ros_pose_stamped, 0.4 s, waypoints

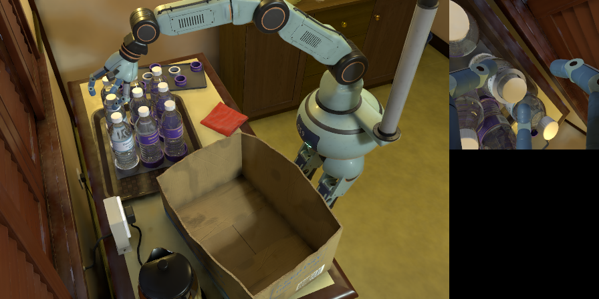R 767 -113 229, 55 -8 -83, 28 -92 27, 67, tips 0 -42 147, 36 21 147, -36 21 146. Base. Camera 847 907 1021, -28 -62 -73, -91 41 0
pose: {position: {x: 0.7672, y: -0.1129, z: 0.2286}, orientation: {x: 0.941, y: 0.174, z: 0.273, w: 0.093}}
gripper: {position: 0.0667}
thumb: {thumb_x: 0.0000, thumb_y: -0.0416, thumb_z: 0.1468}
index: {index_x: 0.0355, index_y: 0.0206, index_z: 0.1467}
middle: {middle_x: -0.0359, middle_y: 0.0207, middle_z: 0.1464}
base: {forward: 0.0000, left: 0.0000, turn_left: 0.000}

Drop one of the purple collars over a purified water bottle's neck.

pose: {position: {x: 0.7331, y: -0.1685, z: 0.2742}, orientation: {x: 0.952, y: 0.133, z: 0.259, w: 0.093}}
gripper: {position: 0.0673}
thumb: {thumb_x: 0.0000, thumb_y: -0.0425, thumb_z: 0.1468}
index: {index_x: 0.0351, index_y: 0.0205, index_z: 0.1466}
middle: {middle_x: -0.0362, middle_y: 0.0206, middle_z: 0.1464}
base: {forward: 0.0001, left: 0.0001, turn_left: 0.000}
